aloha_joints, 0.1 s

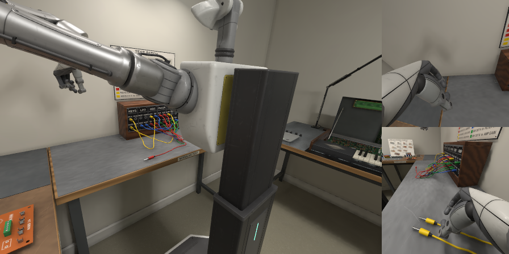R joints 62 72 -113 43 -8 87 88, 529 -530 54, -47 25 -85, 50 87 -1, 5, tips 17 35 122, 18 67 124, 7 47 80, -11 44 72. L joints 104 108 -90 123 -97 65 -107, 504 376 334, 12 -23 -97, -89 -46 0, 5, tips 17 -36 122, 19 -66 124, 7 -47 80, -11 -44 71. Torso joints 749. Base. Camera -346 495 451, 70 -64 -32, -65 -75 6
[1.822, 1.889, -1.570, 2.141, -1.688, 1.130, -1.869, 0.05, 0.017, -0.036, 0.122, 0.019, -0.066, 0.124, 0.007, -0.047, 0.080, -0.011, -0.044, 0.071, 1.081, 1.249, -1.974, 0.756, -0.139, 1.525, 1.529, 0.05, 0.017, 0.035, 0.122, 0.018, 0.067, 0.124, 0.007, 0.047, 0.080, -0.011, 0.044, 0.072, 0.749, 0.000, 0.000, 0.000]

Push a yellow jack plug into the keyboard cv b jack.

[1.822, 1.890, -1.570, 2.141, -1.688, 1.130, -1.869, 0.05, 0.017, -0.036, 0.122, 0.019, -0.066, 0.123, 0.007, -0.048, 0.080, -0.011, -0.044, 0.071, 1.107, 1.321, -1.983, 0.943, -0.215, 1.376, 1.606, 0.05, 0.017, 0.035, 0.122, 0.018, 0.066, 0.124, 0.007, 0.047, 0.080, -0.011, 0.044, 0.072, 0.749, 0.000, 0.000, 0.000]
